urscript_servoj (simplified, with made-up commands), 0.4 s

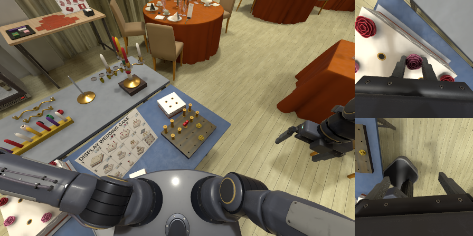R joints 13 -22 -22 114 -25 75 4, 198 -436 382, 0 0 -100, -57 -82 0, 110. L joints 72 51 -17 53 11 56 -6, 162 773 95, 0 1 -100, 98 -18 0, 34. Torso joints 580. Base. Head -1 56. Camera 42 0 829, 56 -2 -83, -3 -100 0
right: servoj([0.2289, -0.3803, -0.3918, 1.9927, -0.4422, 1.3149, 0.0705])
right: rq_move(0)
left: servoj([1.2606, 0.8985, -0.2921, 0.9296, 0.2006, 0.9828, -0.0970])
left: rq_move(176)
set_torso([0.580])
set_base([0.000, 0.000, 0.0000])
set_head([-0.0261, 0.9766])

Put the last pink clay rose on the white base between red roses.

left: servoj([1.2687, 0.9383, -0.2871, 0.9077, 0.2052, 0.9736, -0.0976])
left: rq_move(188)
set_base([0.000, 0.000, -0.0002])
